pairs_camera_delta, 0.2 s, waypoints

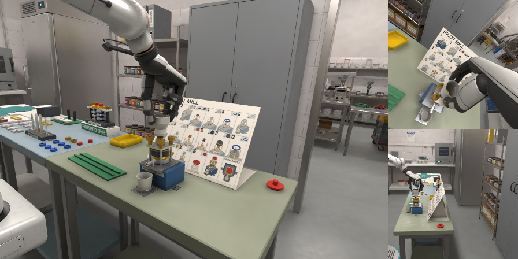R -109 -41 717, -5 97 25, 56 -18 80, 52, tips 21 29 177, 34 102 178, 9 103 178, -14 61 79, -31 59 72. Base. Camera 371, 5 -97 -25

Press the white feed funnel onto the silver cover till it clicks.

position x=+1 y=+8 z=+2 grip=-15 thumb thumb_x=+1 thumb_y=+19 thumb_z=-3 index index_x=-1 index_y=-9 index_z=-1 middle middle_x=+0 middle_y=-9 middle_z=-2 ring ring_x=+0 ring_y=+0 ring_z=+0 little little_x=+1 little_y=+0 little_z=+0 | base forward=+0 left=+0 turn_left=+0.0
